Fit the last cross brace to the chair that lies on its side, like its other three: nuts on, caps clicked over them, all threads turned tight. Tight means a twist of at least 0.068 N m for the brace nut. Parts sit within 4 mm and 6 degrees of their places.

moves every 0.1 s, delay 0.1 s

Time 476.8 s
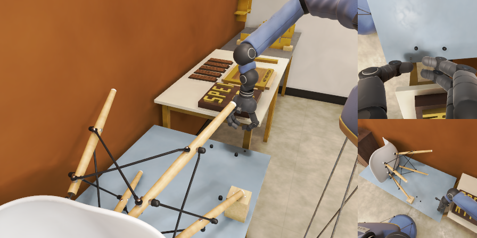C531 R577688533500600508417496556015t500480659i515518660m485518660e647552592

R524544516498501497500e503497500
R518539511e489492500
R511531507499500499500e481492500
R506523503e479494500
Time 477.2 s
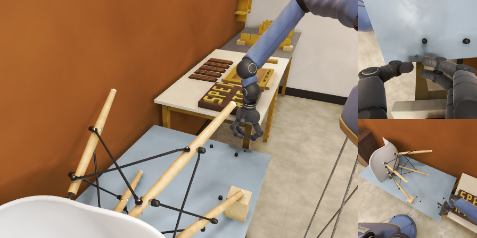C531 R585705539504600506417500556015t500480659i515518660m485518660e642550592

R502513500e487496500
R502505499500500501500e496498501
hold
hold
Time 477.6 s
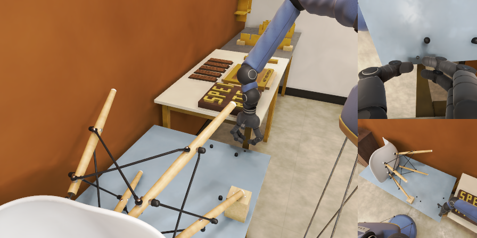C531 R586709539504600506417500556015t500480659i515518660m485518660e639549592

hold
hold
R500498499
R500498499
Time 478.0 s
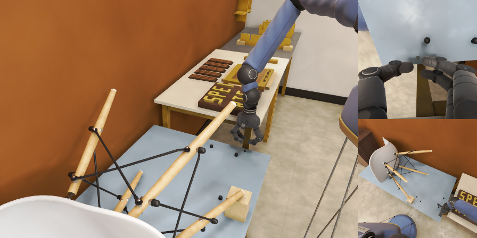C531 R586709539504600506417500556015t500480659i515518660m485518660e639549592

hold
R500499499
hold
hold
R501506500
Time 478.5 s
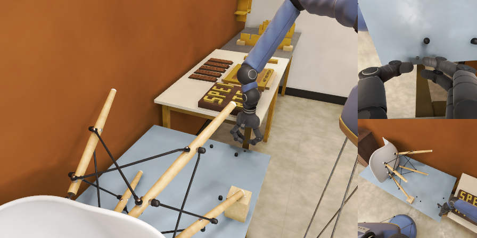C531 R585709539504600506417500556015t500480659i515518660m485518660e638548592

R501514500
R500521501
R500524501e471502495
R501523500e476506496
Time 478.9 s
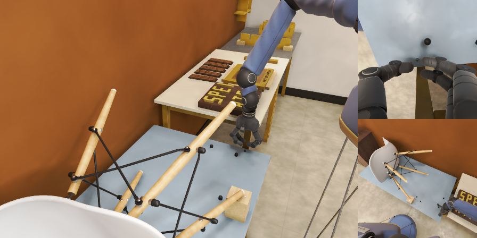C531 R585716539504600506417500556015t500480659i515518660m485518660e628549591

R502520500e482508496
R501510500e493506498
hold
hold
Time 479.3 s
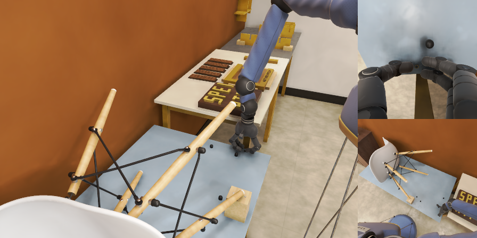C531 R586723540504600506417500556015t500480659i515518660m485518660e623551590

hold
hold
R500500498
R501501498
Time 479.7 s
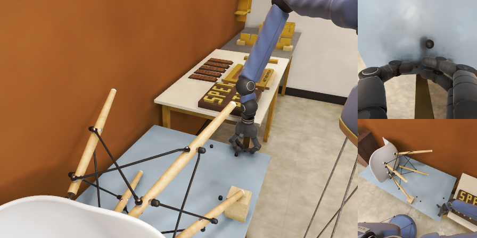C531 R585723540504600506417500556015t500480659i515518660m485518660e623551590

R501501499
R501501500
R501501499e501504499
R501501499
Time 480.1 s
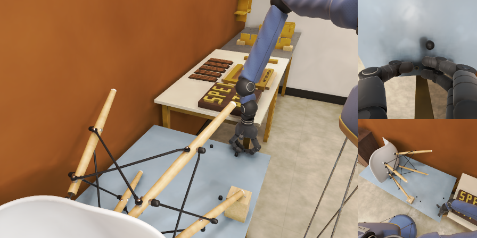C531 R585724539504600506417500556015t500480659i515518660m485518660e622552590

R502501500
R500501500
hold
R500501499e500504499
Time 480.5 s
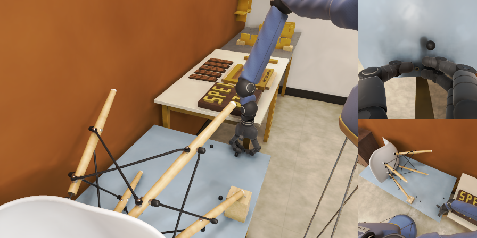C531 R585725540504600506417500556015t500480659i515518660m485518660e622552590

Re500505499
R501498500
R501498500
Ri500500501
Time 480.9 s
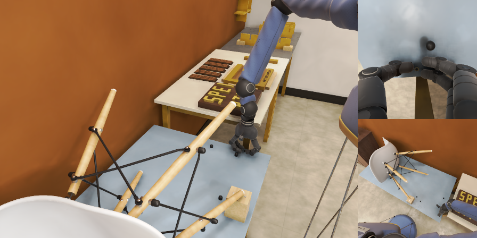C531 R585725540504600506417500556015t500480658i515518660m485518660e623553590

Ri500500501
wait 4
R501498499
hold
hold
hold
R500499499500505499500
R499499500500509499500t500504500i500496500m500496500
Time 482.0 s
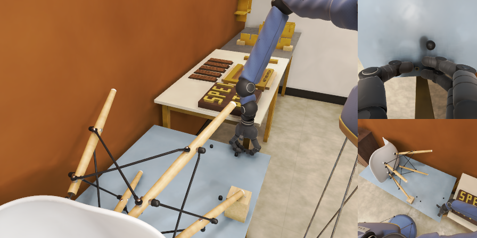C531 R585725539505600505420501560015t500480659i515517660m485518660e623553590

R499499500500507500500t500505500i500495500m500495500
Rt500505500i500495500
Rt500504500i500495500m500495500
Rt500503500i500495500m500495500
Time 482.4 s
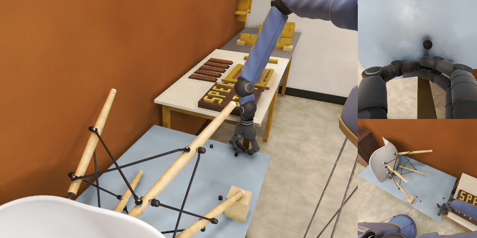C531 R585725540505600505423501563004t500486659i515512660m485513660e623553590

Rt500504500i500495500m500495500
Rt500500499i500501500m500500499
R501498499t500501498i500500499m500498498
R502497499t500502498
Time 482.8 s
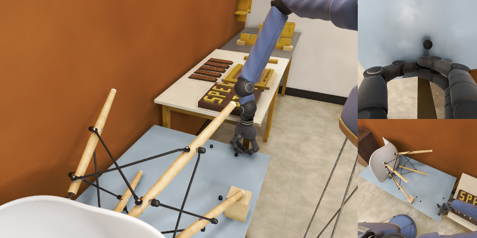C531 R585725540505600505422501563002t500486659i515510660m485512660e623553590

R506497496t500503498i500498499m500497498
R510497492t500503499m500497499
R514498488500497500500
R516498486499494500500
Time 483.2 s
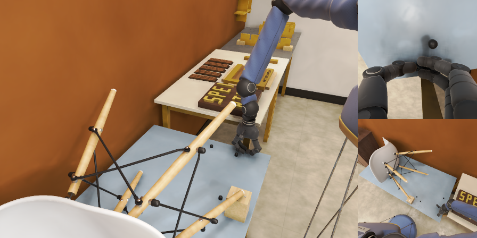C531 R589725537505600505422501562001t500487658i515508659m485512661e624553590

R514499487499489501500m500496498
R511498489498486501500m500495498
R507498489498484501500
R506498490498484501500
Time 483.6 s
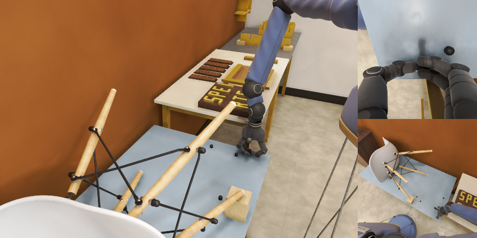C531 R593724532503600504411501546000t500487659i515508659m485512661e625553591

R504499489497484501500
R503499488497484501500
R502500488498486501500
R502500489498488501500
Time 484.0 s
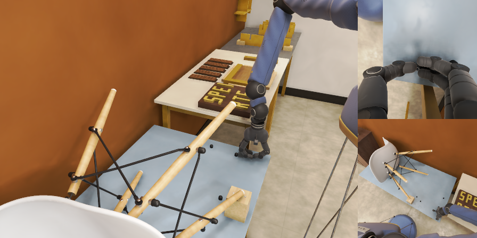C531 R594725527501600501403501525000t500487659i515508659m485512661e625553590

R501500493499492501500
hold
hold
hold
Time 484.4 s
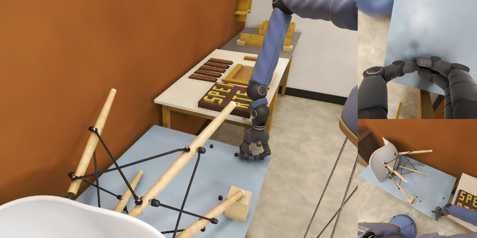C531 R594725526500600500402500518000t500487659i515508659m485512661e625554590

hold
hold
R502499500
hold
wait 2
